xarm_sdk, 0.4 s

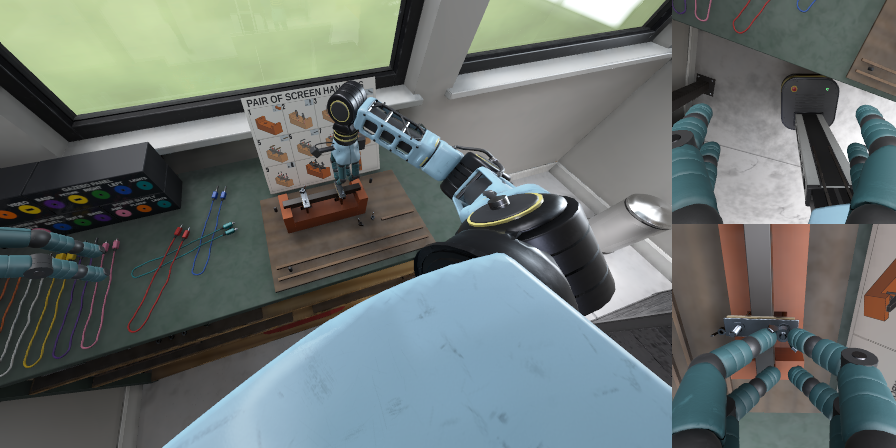R 471 -336 136, 0 0 -100, 95 -30 0, 8, tips 19 -14 131, 19 11 131, -19 11 130, -19 -11 130. L 360 199 379, 0 0 -100, 0 -100 0, 112, tips 19 66 131, 19 -66 131, -19 -66 131, -19 66 131. Base. Head -36 58. Camera 108 -41 629, 42 -31 -85, -59 -81 0
right.set_servo_cartesian([471.0, -336.5, 135.5, -179.9, 0.0, 72.5])
right.set_gripper_position(62)
right.move_thumb(18.7, -13.5, 130.8)
right.move_index(18.6, 10.8, 130.6)
right.move_middle(-18.6, 11.2, 130.3)
right.move_ring(-18.6, -11.0, 130.2)
left.set_servo_cartesian([360.4, 198.8, 379.4, 180.0, 0.1, 0.0])
left.set_gripper_position(850)
left.move_thumb(18.5, 66.1, 131.0)
left.move_index(18.6, -66.1, 131.1)
left.move_middle(-18.6, -66.1, 131.1)
left.move_ring(-18.6, 66.1, 131.0)
base.move(0.0, 0.0, 0.0)
head.move(-36.2, 58.4)

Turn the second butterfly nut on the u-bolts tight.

right.set_servo_cartesian([486.2, -334.8, 146.9, -179.9, 0.0, 117.0])
right.set_gripper_position(77)
right.move_thumb(18.8, -14.4, 130.8)
right.move_index(18.6, 13.5, 130.6)
right.move_middle(-18.6, 13.6, 130.4)
right.move_ring(-18.6, -14.3, 130.4)
left.set_servo_cartesian([360.7, 198.8, 379.3, 180.0, 0.1, 0.0])
